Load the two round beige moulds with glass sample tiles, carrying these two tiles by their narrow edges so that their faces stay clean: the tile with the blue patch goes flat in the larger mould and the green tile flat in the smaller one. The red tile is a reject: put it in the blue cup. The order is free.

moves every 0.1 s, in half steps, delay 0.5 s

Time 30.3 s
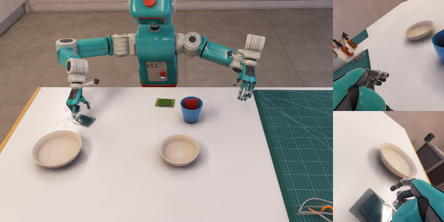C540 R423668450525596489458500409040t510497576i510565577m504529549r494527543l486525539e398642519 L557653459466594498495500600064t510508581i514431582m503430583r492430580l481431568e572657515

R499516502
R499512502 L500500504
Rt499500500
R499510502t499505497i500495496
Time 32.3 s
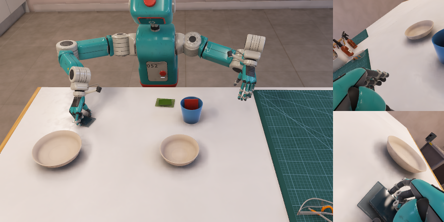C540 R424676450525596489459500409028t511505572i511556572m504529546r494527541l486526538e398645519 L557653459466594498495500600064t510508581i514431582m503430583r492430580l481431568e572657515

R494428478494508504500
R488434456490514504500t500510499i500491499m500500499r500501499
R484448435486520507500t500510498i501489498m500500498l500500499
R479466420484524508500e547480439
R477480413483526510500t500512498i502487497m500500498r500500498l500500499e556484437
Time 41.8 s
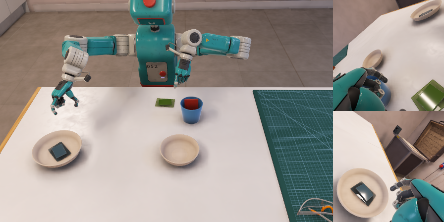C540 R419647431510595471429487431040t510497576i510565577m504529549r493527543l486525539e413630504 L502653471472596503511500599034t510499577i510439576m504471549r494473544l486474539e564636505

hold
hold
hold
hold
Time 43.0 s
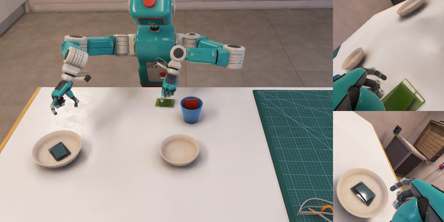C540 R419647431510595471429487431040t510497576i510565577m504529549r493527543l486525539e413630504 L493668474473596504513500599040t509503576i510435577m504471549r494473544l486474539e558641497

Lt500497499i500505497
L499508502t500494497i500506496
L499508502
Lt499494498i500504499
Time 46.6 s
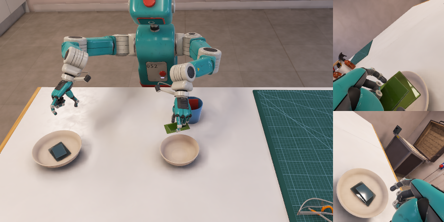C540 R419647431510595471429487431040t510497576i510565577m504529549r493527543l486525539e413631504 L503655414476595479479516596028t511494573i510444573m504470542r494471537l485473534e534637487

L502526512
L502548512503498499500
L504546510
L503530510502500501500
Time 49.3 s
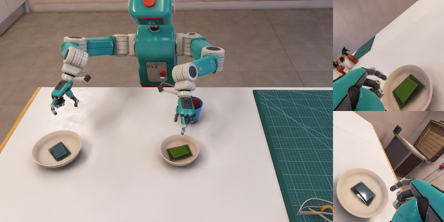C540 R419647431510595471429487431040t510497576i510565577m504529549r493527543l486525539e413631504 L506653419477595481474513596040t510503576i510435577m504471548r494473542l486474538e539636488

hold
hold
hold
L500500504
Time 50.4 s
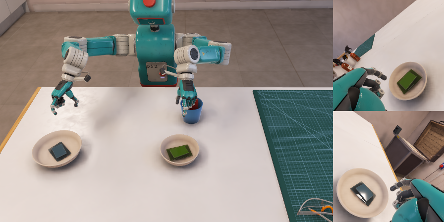C540 R419647431510595471429487431040t510497576i510565577m504529549r493527543l486525539e413631504 L507646428476596484474509596040t510503576i510435577m504471548r494474543l486474539e543633491

hold
hold
hold
hold
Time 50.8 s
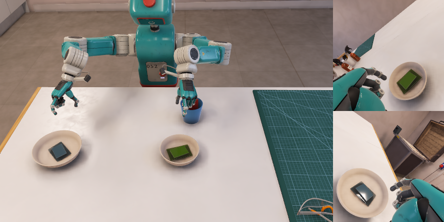C540 R419647431510595471429487431040t510497576i510565577m504529549r493527543l486525539e413631504 L507646428476596484474509596040t510503576i510435577m504471548r494474543l486474539e543633491

hold
hold
hold
hold
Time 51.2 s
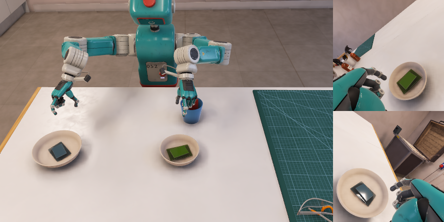C540 R419647431510595471429487431040t510497576i510565577m504529549r493527543l486525539e413631504 L507646428476596484474509596040t510503576i510435577m504471548r494474543l486474539e543633491

done
